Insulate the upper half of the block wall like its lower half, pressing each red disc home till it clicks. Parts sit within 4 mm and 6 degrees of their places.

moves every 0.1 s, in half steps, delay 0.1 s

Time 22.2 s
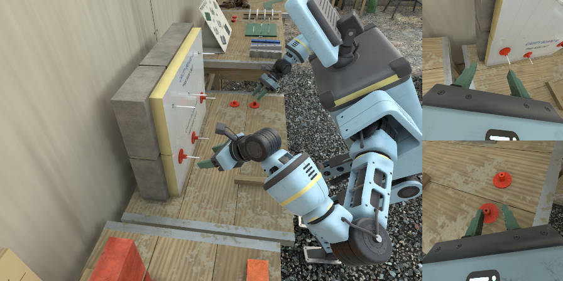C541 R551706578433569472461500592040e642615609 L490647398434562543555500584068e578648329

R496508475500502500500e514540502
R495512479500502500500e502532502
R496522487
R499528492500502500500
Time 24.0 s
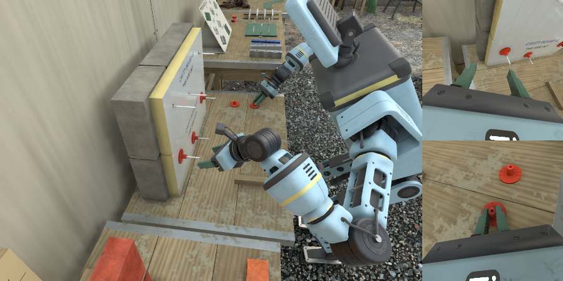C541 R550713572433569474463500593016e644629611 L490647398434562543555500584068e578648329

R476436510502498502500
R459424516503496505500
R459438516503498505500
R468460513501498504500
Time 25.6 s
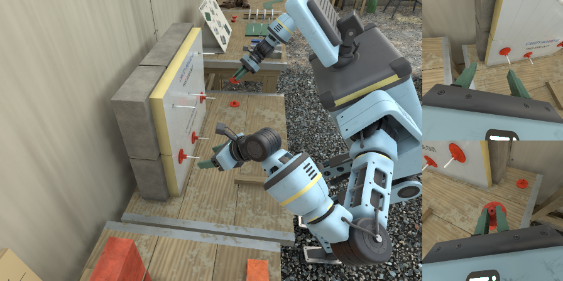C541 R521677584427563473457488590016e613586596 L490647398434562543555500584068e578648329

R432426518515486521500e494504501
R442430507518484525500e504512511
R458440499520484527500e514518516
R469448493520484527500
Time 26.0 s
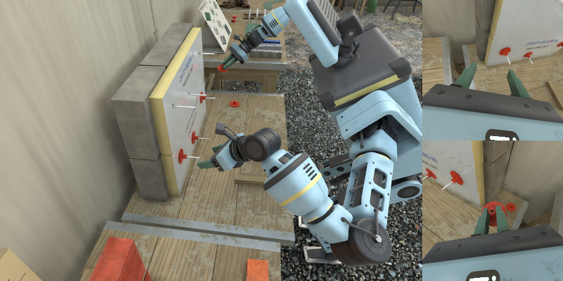C541 R505662587421555472451472583016e610585594 L490647398434562543555500584068e578648329

R478452486518482527500
R487458482518482527500e529542533
R493464479518482527500e536554538
R498466477520482527500e535560536
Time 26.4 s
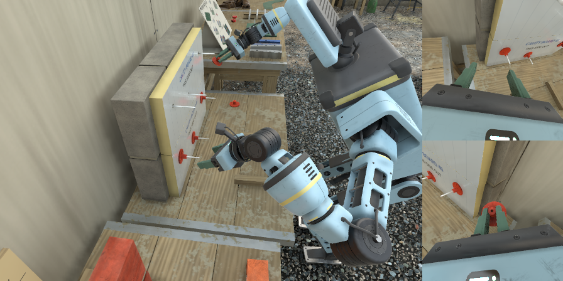C541 R500651584415542468449450570016e615591600 L490647398434562543555500584068e578648329

R502470476520482527500e532556529
R506470473518482527500e528558527
R509472471518482525500e523556522
R509474471518482525500e519556519
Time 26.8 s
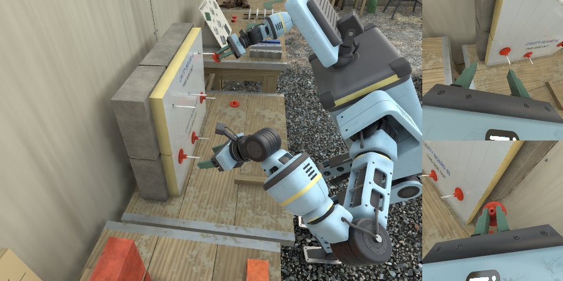C541 R500644578412529462453431555016e621603606 L490647398434562543555500584068e578648329

R509474469518482527500e516556517
R511474469520482527500e514548512
R511474471520482527500e511546510
R511472469518482527500e507546509
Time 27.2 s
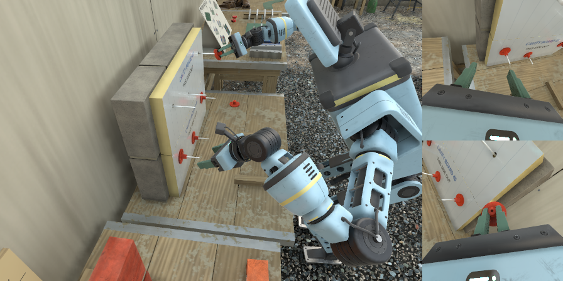C541 R502638572413518454462416538016e625615610 L490647398434562543555500584068e578648329

R513474470518482525500e505538507
R515472470520482526500e502522502
R515470468520482527500e500516502
R516468466518482527500e500512502
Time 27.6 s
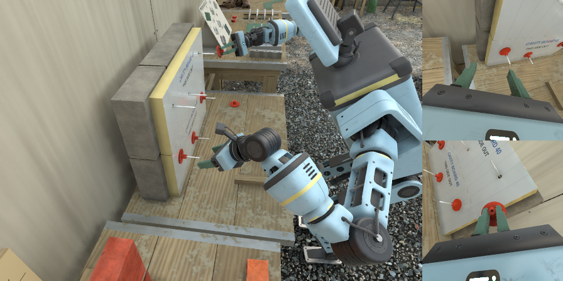C541 R505633565418509444476405520016e626622611 L490647398434562543555500584068e578648329

R519468467518484525500e499516504
R523466467517484523500e501518504
R520472475513488518500e502512502
R515480484508492511500e502508502
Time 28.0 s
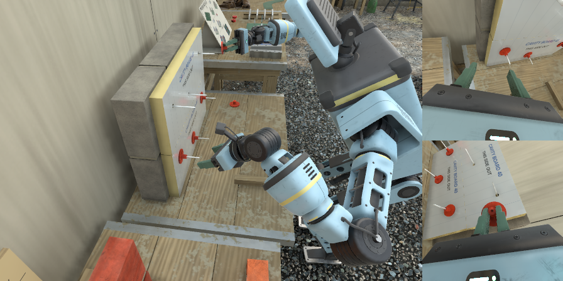C541 R509626558424502435493400505016e626626611 L490647398434562543555500584068e578648329

R507490491503496507500e502506500
R502496498502498502500
hold
hold
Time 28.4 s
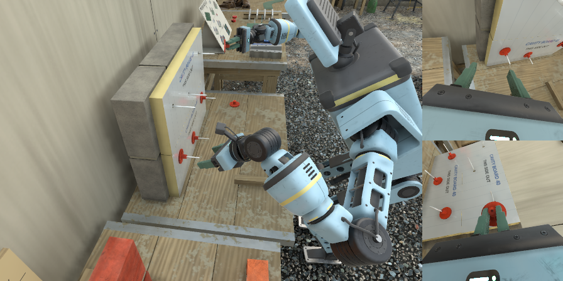C541 R511623556427500432499400501016e627627612 L490647398434562543555500584068e578648329

hold
R498500488500502500500
R496500473500504500500
R496500451500506500500
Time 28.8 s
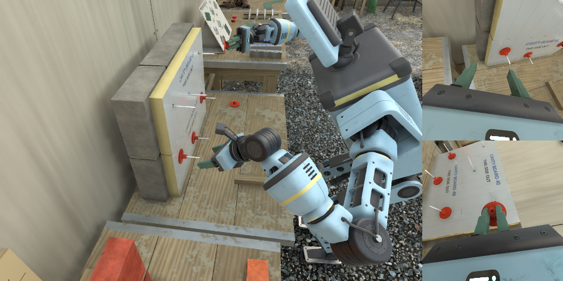C541 R511623555427500432499400501016e626627612 L490647398434562543555500584068e578648329

R494502434500508500500
R490502423502510500500e464492496
R486500423502510500500e457484493
R477500442
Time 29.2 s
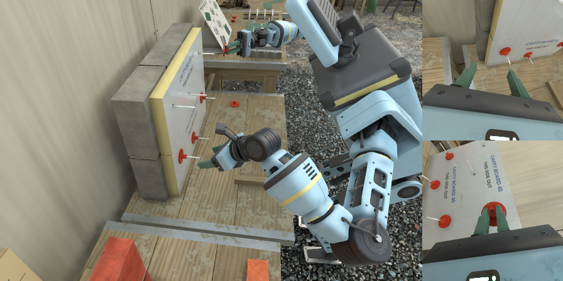C541 R510623542423500436499400500016e622625611 L490647398434562543555500584068e578648329

R471500465502504500500
R474502486
R480498497
R482500501
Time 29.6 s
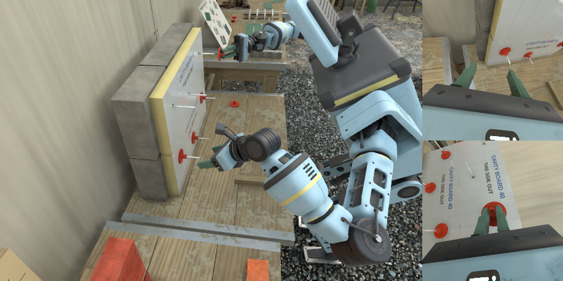C541 R505623533421501439500400499016e613622609 L490647398434562543555500584068e578648329

R482500501
R481500503
R479500503
R467500503
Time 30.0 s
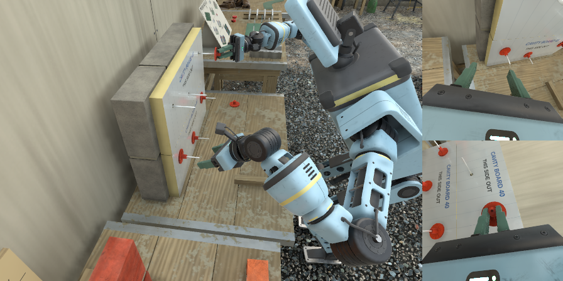C541 R501623533421501439499400499016e609622608 L490647398434562543555500584068e578648329

R451500502
R437498500
R439498498e452518484 Le500498500
R454498497
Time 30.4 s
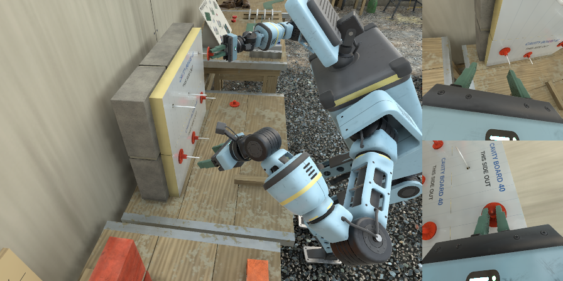C541 R491623535420501439499400499016e602623606 L490647398434562543555500584068e578648329

R460498496
R466500495
R475500494
R479500493
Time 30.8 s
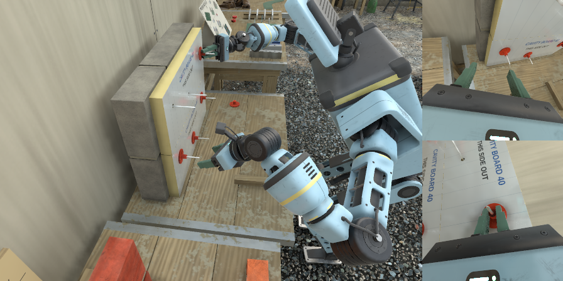C541 R483623536420501440499400499016e596626604 L490647398434562543555500584068e578648329

R481498493
R479498495
hold
hold
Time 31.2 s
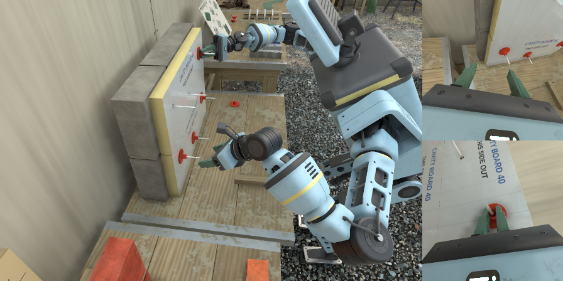C541 R482623536421501439499400499015e594627603 L491646398434562543555500584068e578648329

R477500494
R473500494
R469498493
R469498493
R467498493
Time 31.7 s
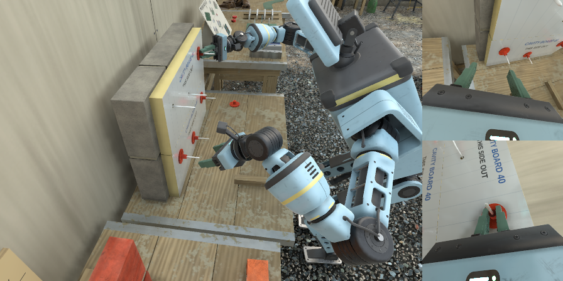C541 R482623536421501438499400499015e594627603 L491646398434562543555500584068e578648329

hold
hold
R487498492
R506498491498504502525
R508498489
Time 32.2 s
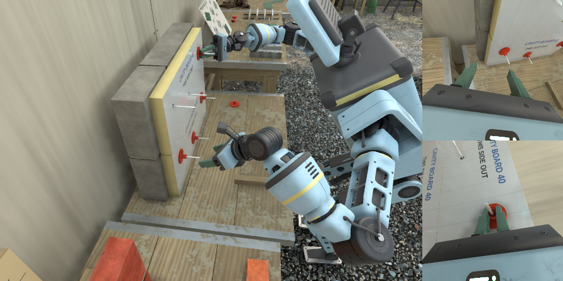C541 R482623536421501439499400499015e594627603 L490646398434562543555500584068e578648329

hold
R504500501
R504502503
R513500508495500495500
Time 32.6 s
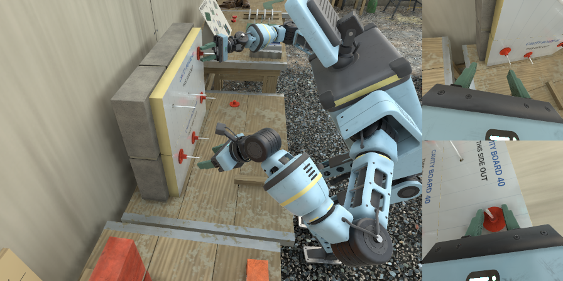C541 R483623534421500439500400500040e595626603 L490647398434562543555500584068e578648329

R526500516487500490500
R540506529480502483500
R547516538475504478500
R544526539474508476500
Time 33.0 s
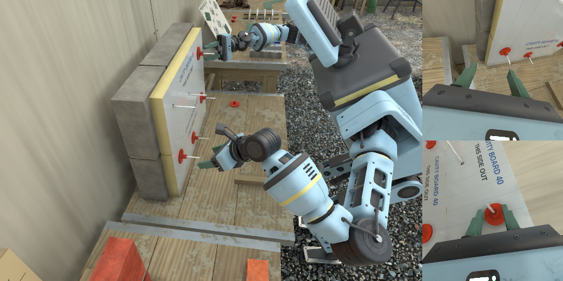C541 R488624538420501440492401508040e601626606 L490647398434562543555500584068e578648329

R538536539474510474500
R535542536476510472500
R531548537478512470500
R529550537478514470500
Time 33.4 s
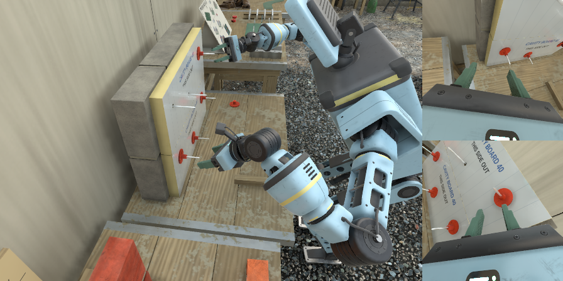C541 R497631546417506445474408528040e613625609 L490647398434562543555500584068e578648329

R527552537480514473500
R525556534480514471500
R523558534480514471500
R521558534480514471500
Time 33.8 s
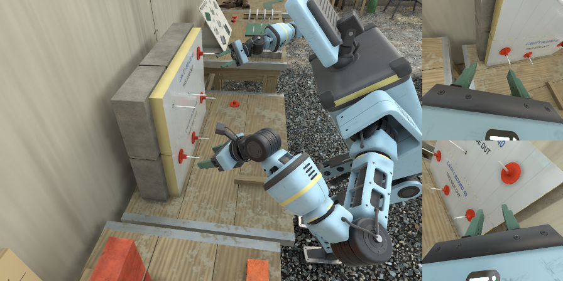C541 R503642554414517452459421545040e620621610 L490647398434562543555500584068e578648329

R521562534481516469500
R521562534483516469500
R523562534483516469500
R523564534483516469500
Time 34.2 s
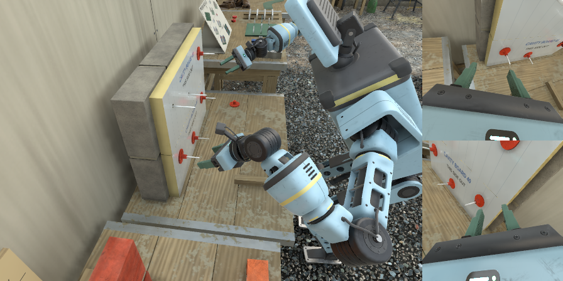C541 R508655562414530459449439561040e624616610 L490647398434562543555500584068e578648329

R521564534482516471500
R521564534480516471500
R523564532481514469500
R523566532483514469500
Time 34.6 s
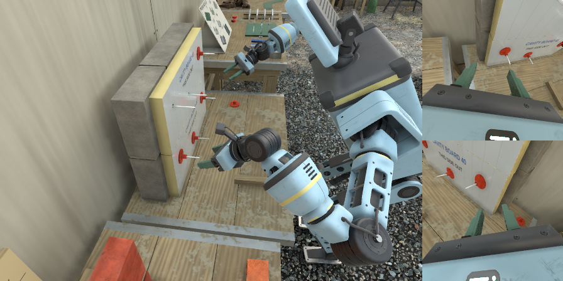C541 R512669569418544464446461575040e625612609 L490647398434562543555500584068e578648329

R523568532482516471500
R524570530482516471500
R523574532482516471500
R522578528482514471500e466498495
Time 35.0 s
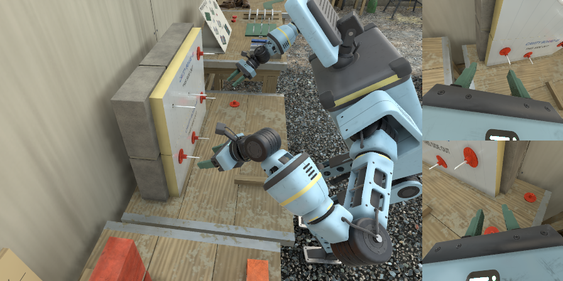C541 R518683576425557466449484584040e622610608 L490647398434562543555500584068e578648329

R518578525486512475500
R512562516492508485500
R505542507
R502522500
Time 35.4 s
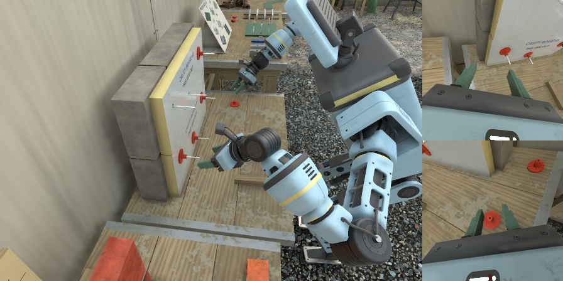C541 R521699581433566466455501589040e616612608 L490647398434562543555500584068e578648329

R500508500500500500500
hold
hold
hold
R501506492500504500500
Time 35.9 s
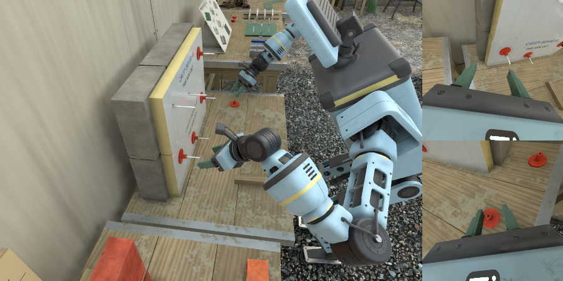C541 R521702582433566466455501590040e615614608 L490647398434562543555500584068e578648329

R501514484500508500500
R498526477502510502500
R498534473502512502500
R501536484502510500500
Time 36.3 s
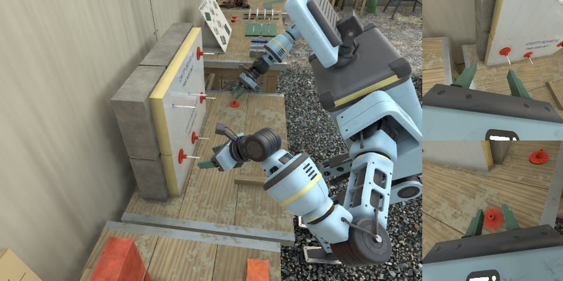C541 R521705578431566469460501592040e616618609 L490647398434562543555500584068e578648329

R501532494
R500524500
R500518500
hold
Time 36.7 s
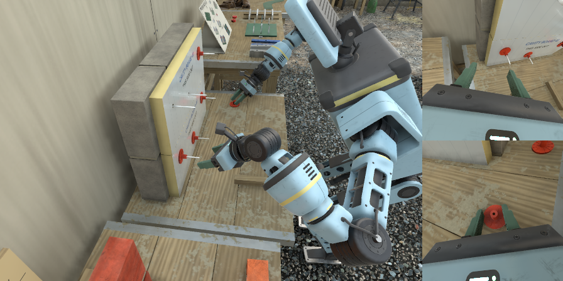C541 R521712576430566473464500593040e616625610 L490647398434562543555500584068e578648329

hold
hold
R500500500500500500460
hold
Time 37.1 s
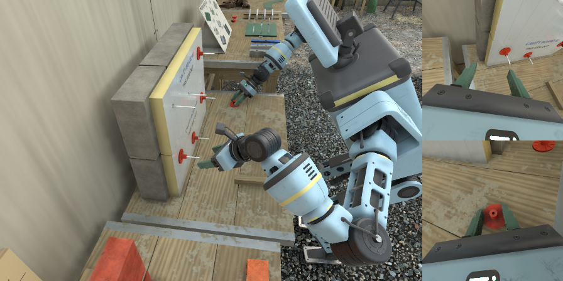C541 R521713576430566473464500593040e615626610 L490647398434562543555500584068e578648329

hold
hold
hold
hold
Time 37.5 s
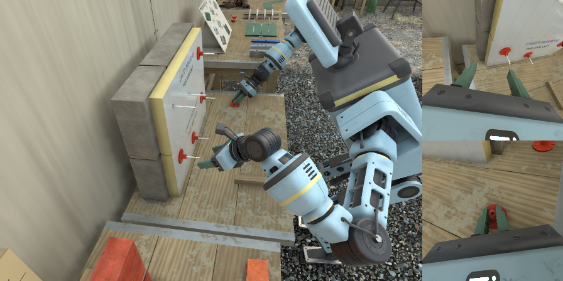C541 R521713576430566473464500593016e615626610 L490647398434562543555500584068e578648329

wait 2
R500480498
R499458494501498504500
R493438479508492511500
R490430462515486519500
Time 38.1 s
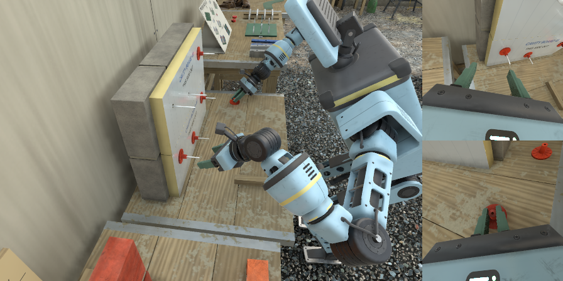C541 R521708576429565473463499593016e616623610 L490647398434562543555500584068e578648329

R487432453518484525500
R487442451520482527500
R490448450520482526500
R490450450518482525500
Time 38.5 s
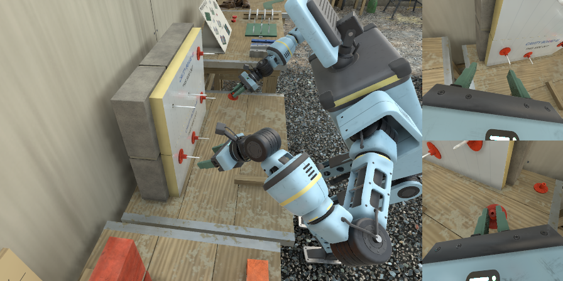C541 R519693565421554471453477586016e620621610 L490647398434562543555500584068e578648329

R488450449518482527500
R488452449518482527500
R490454450518482525500
R490454450520482526500
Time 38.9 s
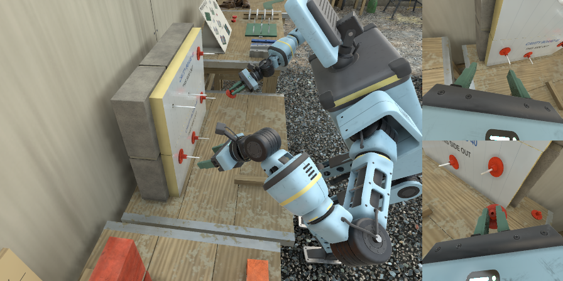C541 R516683555416544468450459576016e620623611 L490647398434562543555500584068e578648329

R490454448520482527500e484506499
R490458448518482527500e478506497
R490458448518482527500e476502496
R490458448518482525500e473498494
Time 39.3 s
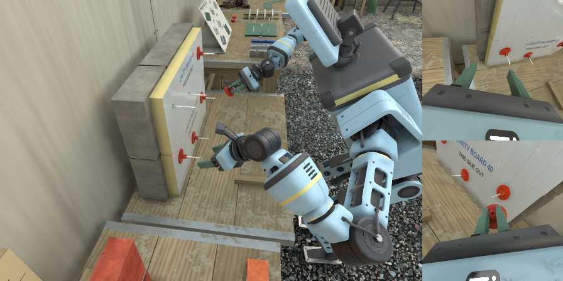C541 R514673543413530461451436560016e616624610 L490647398434562543555500584068e578648329

R490458448520484526500
R490458448520484527500
R492458448518482527500
R492458448518482525500
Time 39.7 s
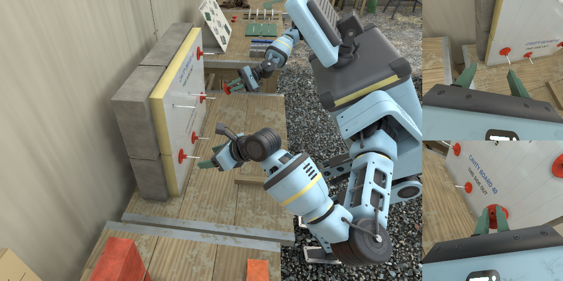C541 R512663531414519453459420543016e609622608 L490647398434562543555500584068e578648329

R492458448520482526500
R492458446520482526500
R492460446518482525500
R492460448518482527500e466492484
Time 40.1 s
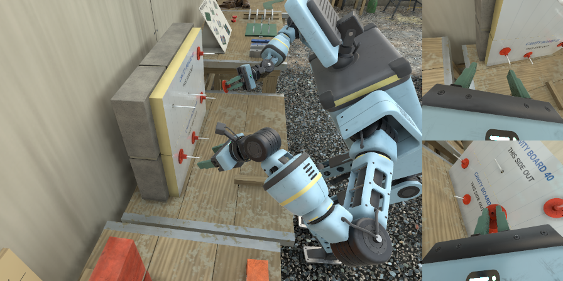C541 R510654519418510444471408526016e602619606 L490647398434562543555500584068e578648329

R492460448518482527500e468492485
R494460448518482525500e467488481
R494462450519484523500e472484483
R495464457517486523500
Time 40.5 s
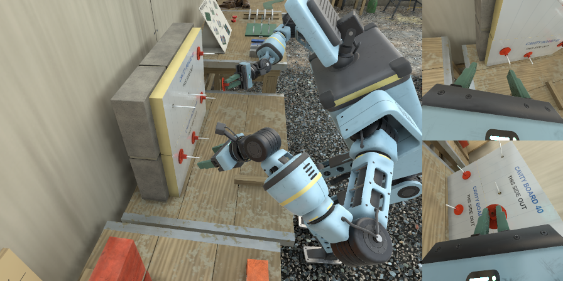C541 R509647510424503435486402512016e595616602 L490647398434562543555500584068e578648329

R497476467512490516500
R497484479508492511500
R500492490
hold
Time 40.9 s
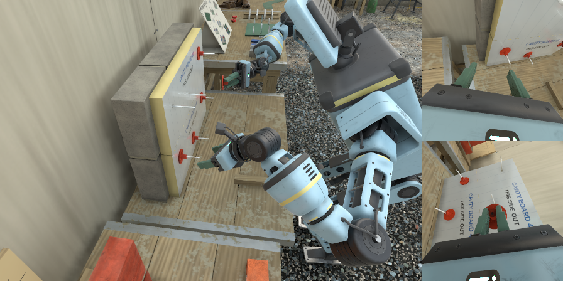C541 R508641502430500429499400501016e590613599 L490647398434562543555500584068e578648329

R500500500
hold
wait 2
R496502487500502500500
R493502470500504500500
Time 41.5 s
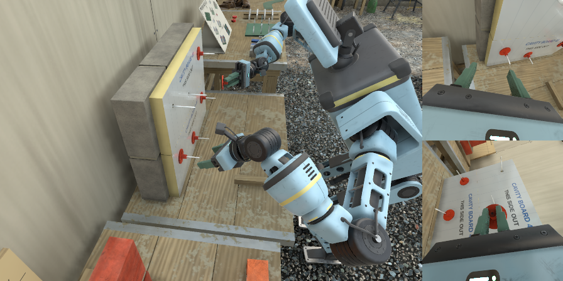C541 R508641502430500429499400501016e590613599 L490647398434562543555500584068e578648329

R484500447500506500500
R479500430502508500500e431464436
R474504421502510500500e426488433
R472504421502510500500e431514440
